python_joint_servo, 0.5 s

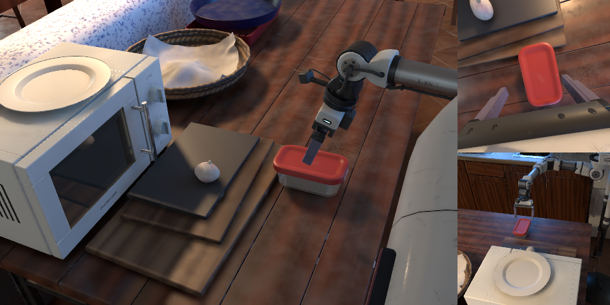R joints 4 97 -90 85 -80 73 -9, 686 431 915, -1 31 -95, 100 0 -1, 110. Torso joints 594. Camera -158 212 1561, 70 37 -61, 42 -91 -6
arm.servo_j([0.067, 1.692, -1.567, 1.485, -1.392, 1.273, -0.155])
arm.gripper.move(0.110)
torso.move(0.594)

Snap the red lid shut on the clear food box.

arm.servo_j([0.116, 1.729, -1.534, 1.564, -1.364, 1.297, -0.116])
